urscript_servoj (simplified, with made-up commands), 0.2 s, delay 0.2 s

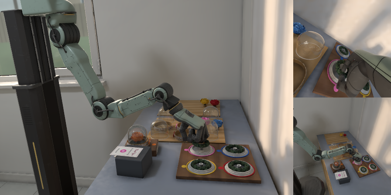R joints 17 23 91 4 -77 -6, 701 -160 46, 0 0 -100, 98 -19 0, 2, tips 22 40 129, 24 69 131, 8 54 78, -13 51 69. Torso joints 640. Base. Camera 750 -1186 550, -22 94 -27, 97 21 -8
servoj([0.3044, 0.3974, 1.5840, 0.0720, -1.3383, -0.1082])
rq_move(250)
set_thumb([0.022, 0.040, 0.129])
set_index([0.024, 0.069, 0.131])
set_middle([0.008, 0.054, 0.078])
set_ring([-0.013, 0.051, 0.069])
set_torso([0.640])
set_base([0.000, 0.000, 0.0000])

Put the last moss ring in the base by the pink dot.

servoj([0.3036, 0.3935, 1.5487, 0.0721, -1.2988, -0.1103])
rq_move(255)
set_thumb([0.023, 0.044, 0.127])
set_index([0.025, 0.064, 0.128])
set_base([0.000, 0.000, 0.0006])
